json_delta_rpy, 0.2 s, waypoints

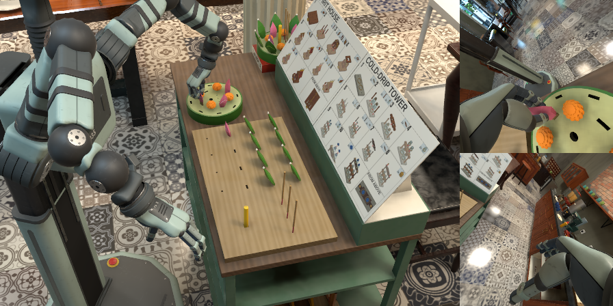R 443 -330 438, 0 0 -100, 100 0 0, 81, tips 13 -10 103, 18 89 104, 3 90 105, -11 90 102. L 208 565 91, 11 12 -99, 63 76 16, 6, tips 13 -29 104, 21 -48 105, 5 -48 105, -8 -35 52. Base. Camera 695 -876 1214, -19 71 -68, 97 24 -2

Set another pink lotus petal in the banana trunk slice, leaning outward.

{"right": {"position": {"x": -0.1, "y": -0.4, "z": 0.0}, "rotation": {"roll": 0.1, "pitch": -0.1, "yaw": 0.0}}, "left": {"position": {"x": 0.0, "y": 0.0, "z": -2.0}, "grip": 0.00, "thumb": {"thumb_x": -0.3, "thumb_y": -2.5, "thumb_z": 0.2}, "index": {"index_x": -0.4, "index_y": 1.5, "index_z": -0.5}, "middle": {"middle_x": -0.1, "middle_y": 0.7, "middle_z": -0.6}, "ring": {"ring_x": 0.0, "ring_y": 0.0, "ring_z": -0.1}}, "base": {"forward": -0.1, "left": 0.3, "turn_left": 0.0}}
